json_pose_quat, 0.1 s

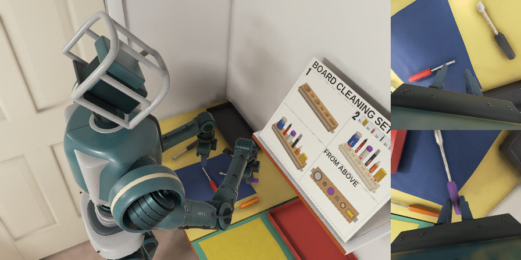R 511 20 824, 20 1 -98, 68 72 15, 19. L 388 168 842, 0 -1 -100, 61 79 -1, 40. Base. Camera -68 -767 2078, 28 64 -72, 91 -41 -1
{"right": {"position": [0.511, 0.020, 0.824], "rotation": [0.093, 0.372, 0.923, 0.043], "gripper": 0.019}, "left": {"position": [0.388, 0.168, 0.842], "rotation": [0.000, -0.324, -0.946, 0.005], "gripper": 0.040}, "base": [0.000, 0.000, 0.000]}

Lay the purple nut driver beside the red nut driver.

{"right": {"position": [0.479, 0.042, 0.826], "rotation": [0.077, 0.150, 0.986, 0.014], "gripper": 0.000}, "left": {"position": [0.393, 0.232, 0.842], "rotation": [0.002, -0.094, -0.996, 0.003], "gripper": 0.044}}
